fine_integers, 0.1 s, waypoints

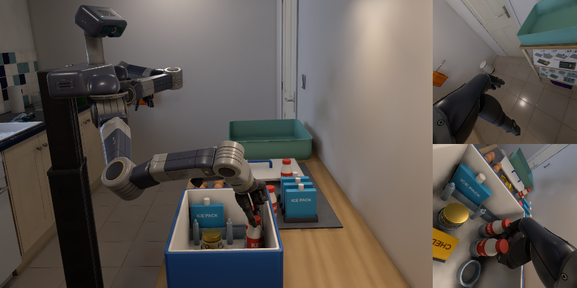R 467 -528 139, 27 -9 -96, 34 94 0, 31, tips 14 23 124, 24 69 125, 6 68 126, -10 43 55, -22 42 50. L 162 627 273, 0 0 -100, -71 -71 0, 96, tips 15 12 123, 21 -106 124, 4 -106 125, -13 -107 122, -28 -104 102. Base. Camera 236 -1447 612, 14 95 -27, 99 -16 -4
46667,-52761,13923,4912,28162,-678,3087,1359,2253,12431,2354,6868,12520,627,6812,12554,-983,4290,5539,-2223,4225,5046,16184,62747,27319,29006,-12002,31,9600,1507,1202,12308,2109,-10568,12423,401,-10622,12529,-1252,-10688,12155,-2813,-10439,10221,0,0,0

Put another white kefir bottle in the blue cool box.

46663,-52768,13918,4802,28294,-680,4052,1402,1939,12439,2356,7373,12522,625,7453,12561,-983,4140,5939,-2173,4025,5246,16187,62759,27312,28999,-12124,-8,9600,1507,1202,12308,2109,-10568,12423,401,-10622,12529,-1252,-10688,12155,-2814,-10439,10221,-14,-72,-2
